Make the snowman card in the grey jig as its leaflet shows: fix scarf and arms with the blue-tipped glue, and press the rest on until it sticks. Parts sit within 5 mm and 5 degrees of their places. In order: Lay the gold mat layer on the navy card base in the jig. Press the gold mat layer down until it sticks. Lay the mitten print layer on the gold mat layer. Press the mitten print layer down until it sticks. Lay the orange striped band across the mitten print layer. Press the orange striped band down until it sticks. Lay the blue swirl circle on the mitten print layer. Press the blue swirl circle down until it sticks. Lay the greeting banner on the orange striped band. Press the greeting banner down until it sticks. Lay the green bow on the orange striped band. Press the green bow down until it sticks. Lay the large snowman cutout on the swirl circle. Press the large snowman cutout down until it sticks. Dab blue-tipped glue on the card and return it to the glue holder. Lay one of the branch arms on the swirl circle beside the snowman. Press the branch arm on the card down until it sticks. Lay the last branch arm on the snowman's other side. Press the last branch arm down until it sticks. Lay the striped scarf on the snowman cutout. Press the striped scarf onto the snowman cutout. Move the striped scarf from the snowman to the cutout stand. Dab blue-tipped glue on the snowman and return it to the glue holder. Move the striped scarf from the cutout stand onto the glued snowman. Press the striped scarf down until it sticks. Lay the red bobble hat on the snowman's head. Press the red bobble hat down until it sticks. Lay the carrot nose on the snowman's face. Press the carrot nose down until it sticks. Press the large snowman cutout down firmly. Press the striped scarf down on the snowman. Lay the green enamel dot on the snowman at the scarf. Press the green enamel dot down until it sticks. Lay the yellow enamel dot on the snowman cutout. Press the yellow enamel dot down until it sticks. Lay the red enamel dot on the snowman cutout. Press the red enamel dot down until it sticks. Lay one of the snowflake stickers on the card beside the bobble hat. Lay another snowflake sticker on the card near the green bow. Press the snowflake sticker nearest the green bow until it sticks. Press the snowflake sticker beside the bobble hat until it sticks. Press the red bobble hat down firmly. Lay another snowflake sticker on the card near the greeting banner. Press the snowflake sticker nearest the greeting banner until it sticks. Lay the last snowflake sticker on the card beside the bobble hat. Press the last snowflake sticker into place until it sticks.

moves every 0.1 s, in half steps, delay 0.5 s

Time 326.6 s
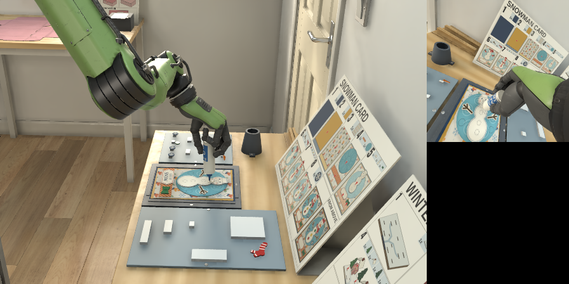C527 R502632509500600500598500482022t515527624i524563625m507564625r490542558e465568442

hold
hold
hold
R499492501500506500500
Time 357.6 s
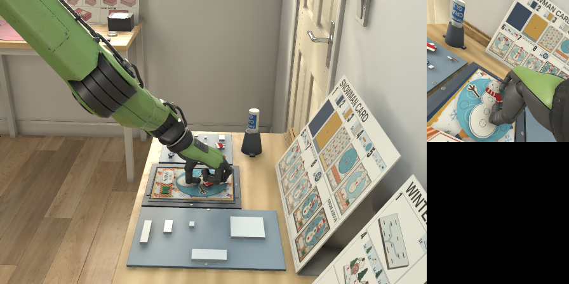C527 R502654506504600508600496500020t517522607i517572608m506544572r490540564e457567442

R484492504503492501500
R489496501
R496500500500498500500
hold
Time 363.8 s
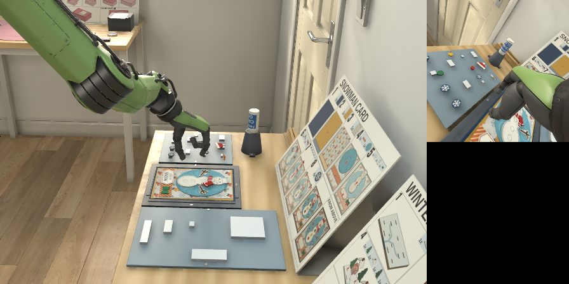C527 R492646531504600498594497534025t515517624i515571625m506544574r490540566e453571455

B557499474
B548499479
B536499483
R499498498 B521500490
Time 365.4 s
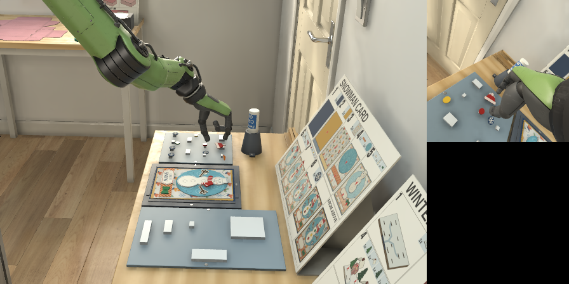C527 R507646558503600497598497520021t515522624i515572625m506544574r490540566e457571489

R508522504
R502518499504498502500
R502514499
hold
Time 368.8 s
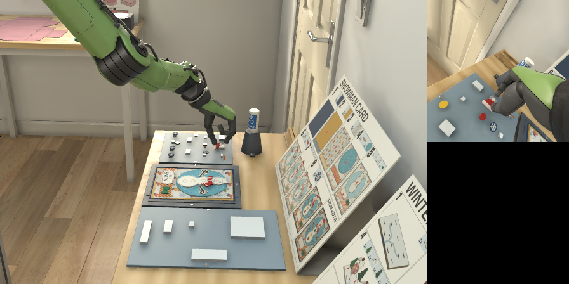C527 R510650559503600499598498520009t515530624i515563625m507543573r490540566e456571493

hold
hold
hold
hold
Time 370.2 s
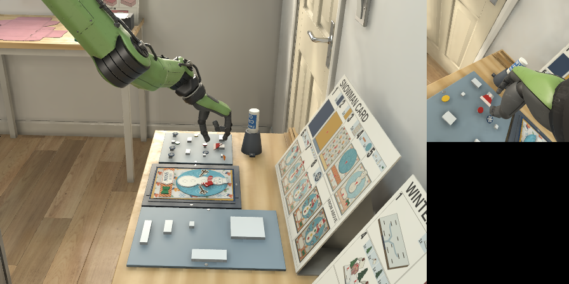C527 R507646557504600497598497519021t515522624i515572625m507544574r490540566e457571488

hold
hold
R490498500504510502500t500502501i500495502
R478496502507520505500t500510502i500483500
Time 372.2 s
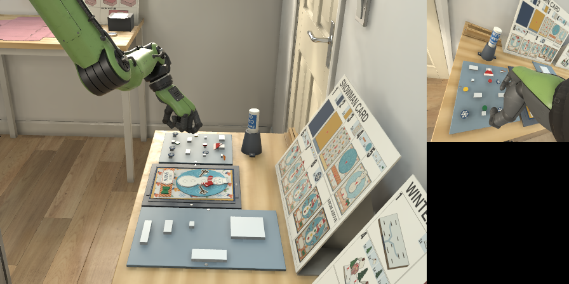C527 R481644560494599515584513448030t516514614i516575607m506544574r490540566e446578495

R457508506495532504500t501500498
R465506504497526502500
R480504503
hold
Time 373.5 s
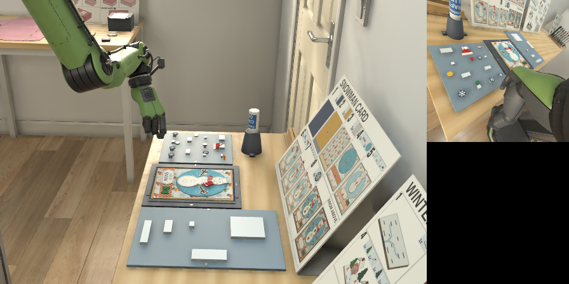C527 R463647563495599515548516414029t516516607i516577608m506544574r490540566e435582508

R501500499500502500500 B562495425
B559495427
B553496434
B544497448
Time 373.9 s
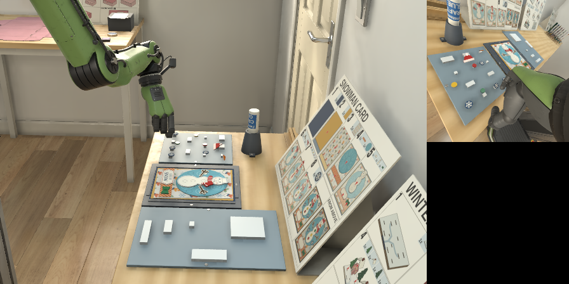C527 R472647564497599516540516410029t516516607i516577608m506544574r490540566e438582512

B532498462
B518499479
R496496498
R496496498500498500500
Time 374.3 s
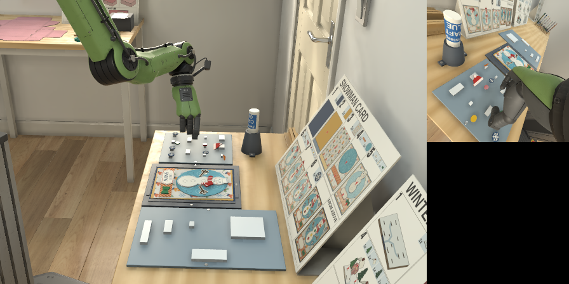C527 R492647563500599516520515403029t516516607i516577608m506544574r490540566e448582519

hold
R500500500500500500500
hold
hold
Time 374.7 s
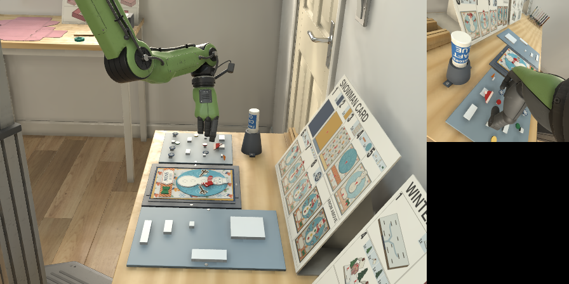C527 R504648561502599515508515401029t516516607i516577608m506544574r490540566e454582523

hold
hold
hold
hold
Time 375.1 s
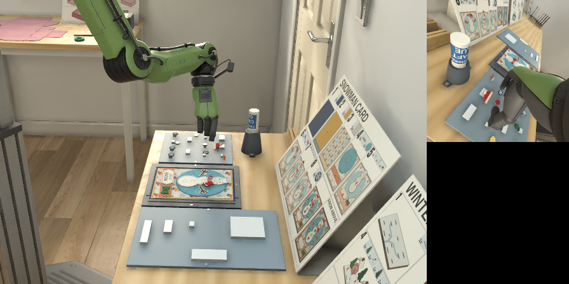C527 R503647561502599516509515402029t516516607i516577608m506544574r490540566e455582523

hold
R507516499
R517534498499500502500
R516538499498500504500
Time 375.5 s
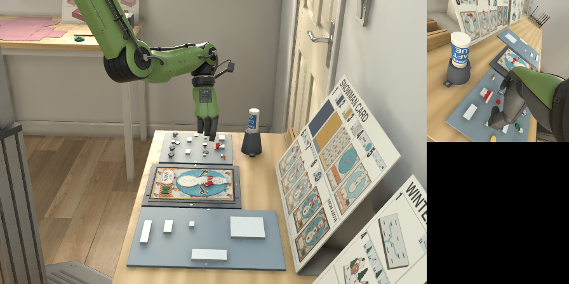C527 R503647561502599516508515402029t516516607i516577608m506544574r490540566e455582523

R511532501501500503500
R504524500
R501518498500500500500
hold
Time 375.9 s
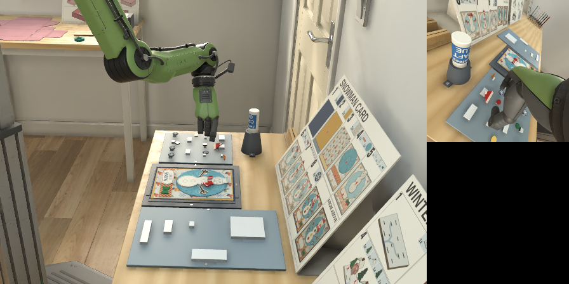C527 R504648561502599516508516402029t516516607i516577608m506544574r490540566e455582523

R500502500500500500500
hold
hold
R502502505500502500500
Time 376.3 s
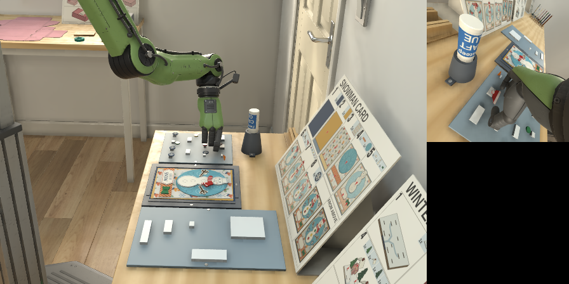C527 R506655561500599516508516402029t516516607i516577608m506544574r490540566e456581527

R501502512499506502500
R500500518499506502500
R499500520500506500500
R500500518500506500500
R500500518500506500500
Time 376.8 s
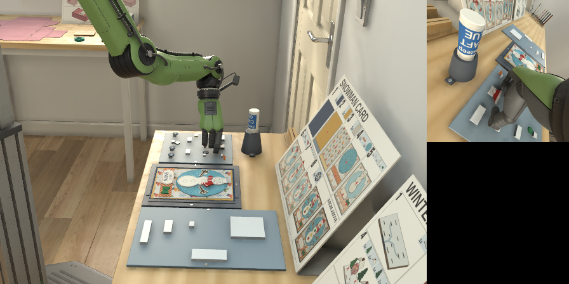C527 R506656561499599516508516402029t516516607i516577608m506544574r490540566e457581528

R500500518499506502500
R500502518499506502500
R500502518499506502500
R501500516500506500500
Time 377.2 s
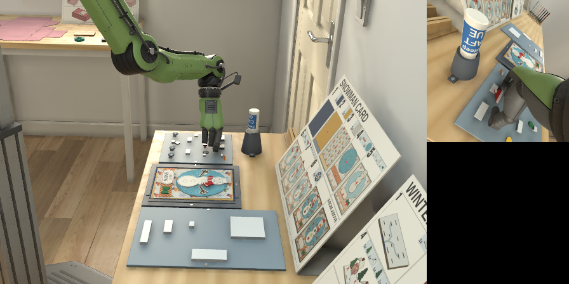C527 R506656564499599515504515401029t516516607i516577608m506544574r490540566e457581531

R501500516500506500500
R500498513
R500494509
R498490499500496500500
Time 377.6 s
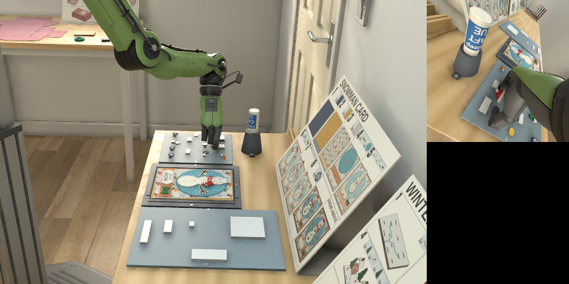C527 R506656567499599516499515401029t516516607i516577608m506544574r490540566e459579536

R497482496500494500500
R494474499500492500500
R491472504501488503500
R489478503500486504500
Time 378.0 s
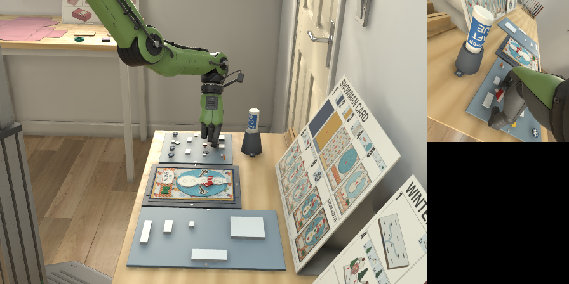C527 R506656570499599516495516401029t516516607i516578608m506544574r490540566e460578540

R494486503
hold
hold
R499500502500500500500
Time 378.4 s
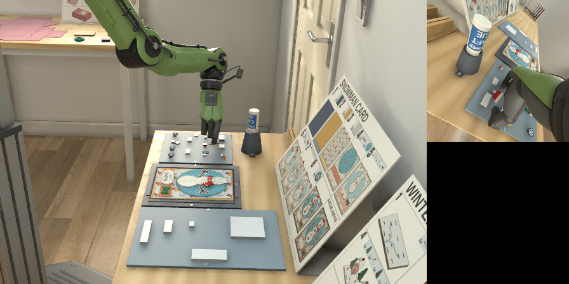C527 R506653570498599516499516401029t516516607i516578608m506544574r490540566e459579537

R499500502
hold
hold
hold
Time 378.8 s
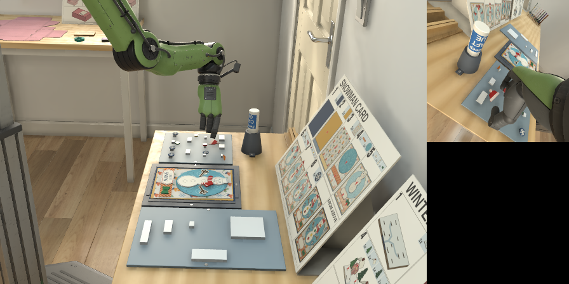C527 R504650571495599516504516401029t516516607i516578608m506544574r490540566e458580535

R512496472499492497500t501507499i501495500
R525494443497486494500
R539492417494480490500i500495500
R545490406493474487500t500502500i500496500
R548490399491470486500
R546492400490468488500t499499500
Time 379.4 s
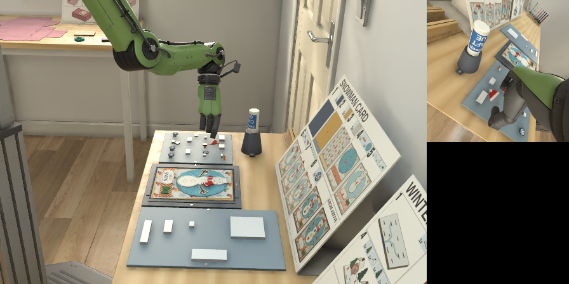C527 R504650571495599516505516401029t516516607i516577608m506544574r490540566e458580535

R547500401489468490500t500501499i501496498m500500499r500500499
R547508401488466494500t500501500i500500499m501500500r501500500
R548512399487466495500i500501500m500500501r501500500
R547512401487466495500m500500501r500500501
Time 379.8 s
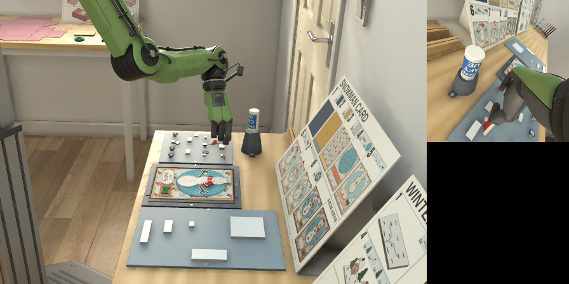C527 R513648553500599512521511403019t517523606i517571608m506544574r490540566e459580521

R540510415488470496500r499500500
R532508431489476499500
R519504460494486499500
hold
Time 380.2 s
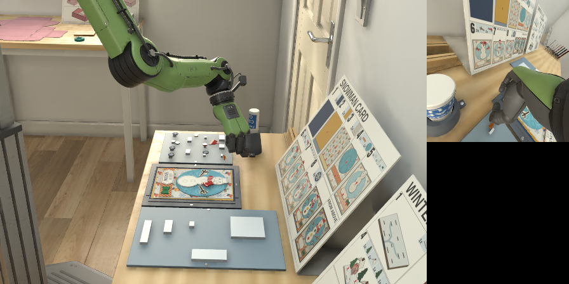C527 R523649533504600504544502410017t517524606i517569607m507543574r490540566e461577504

hold
hold
hold
B500500501
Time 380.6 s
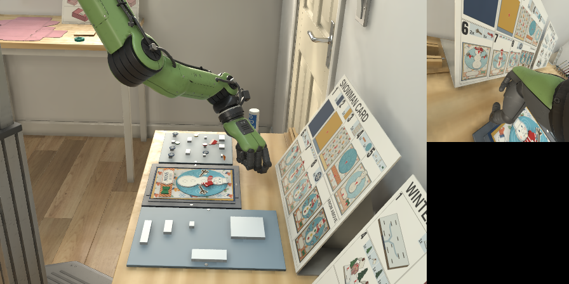C527 R530651516506600497561494421018t517524606i517570607m506543575r490540566e463572492

B497500507
B491500519
B484500533
R497498501 B478499543
R497498501 B472499552
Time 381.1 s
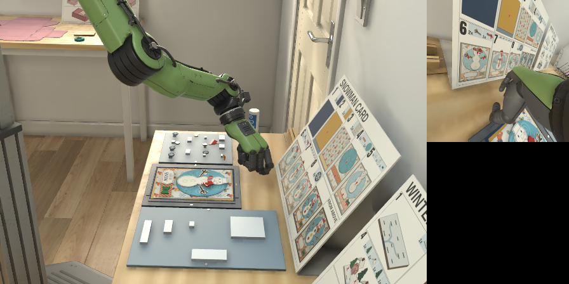C527 R531651516506600497562494422018t517524606i517570607m506543575r490540566e464571491

B468499559
R500500500 B466499566
B464498572
B464498574
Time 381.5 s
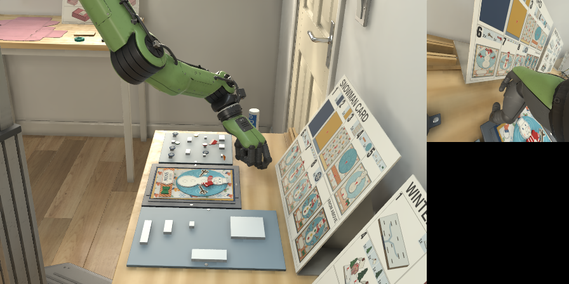C527 R529651524506600497568494427018t517524606i517570607m506543575r490540566e464571494

B464498573
B467499568
B470499562
B475499553
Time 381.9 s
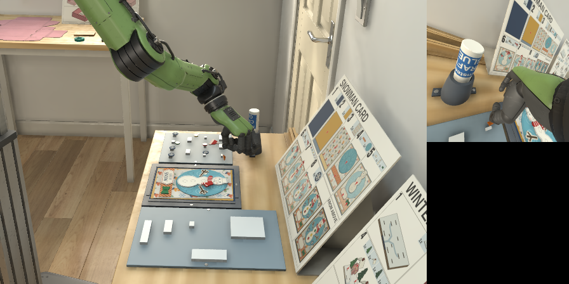C527 R522651541507600499580494441018t517524606i517570607m506543575r490540566e464571499

B481500542
B487500528
B494500516
R502502499
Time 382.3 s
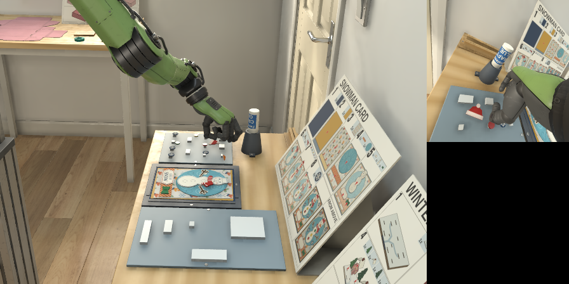C527 R510651558507600500591494459018t517524606i517570607m506543575r490540566e462571505

hold
hold
hold
hold
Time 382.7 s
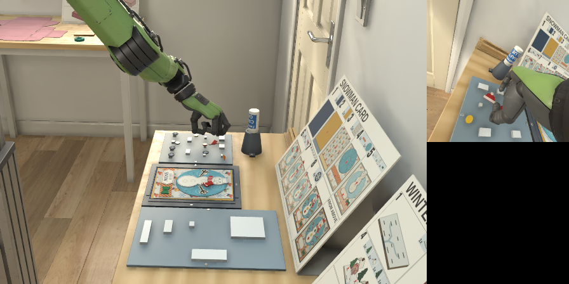C527 R503651566507600501595494469018t517524606i517570607m506543575r490540566e461571508

hold
hold
hold
hold
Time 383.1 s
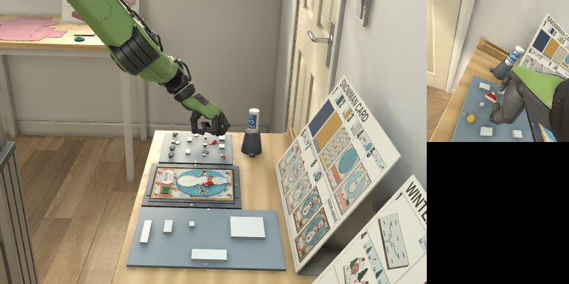C527 R503651566507600501595494469018t517524606i517570607m506543575r490540566e461571508

hold
R475496516504510503500t499492500i499507500
R449492532507520505500
R424486548511528508500
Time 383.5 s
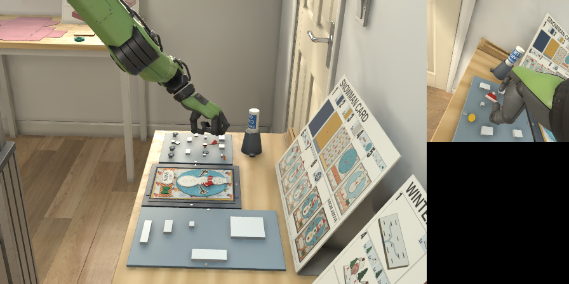C527 R502651566507600501595494469018t517524606i517570607m506543575r490540566e461571509

R415486553511534508500
R409490558510536510500
R407496559508534514500
R405504560506532515500
R407508559504532516500
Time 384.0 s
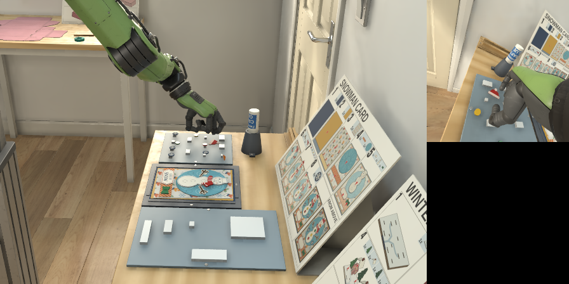C527 R497650570505600503593496463026t516518607i516575607m506543575r490540566e458573511

R419510552502528512500
R436508541501520511500
R463504524501510506500
hold
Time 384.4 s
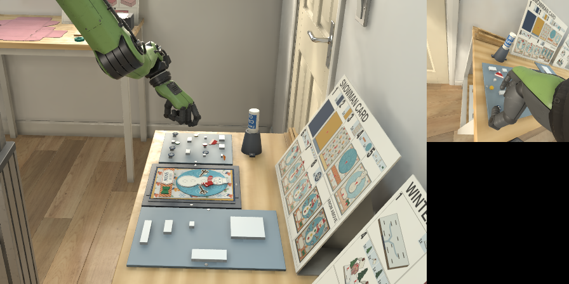C527 R479648581500600510581506442029t516516607i516577607m506543575r490540566e449578521

R498500501
hold
B500500499
R498500501 B504500491
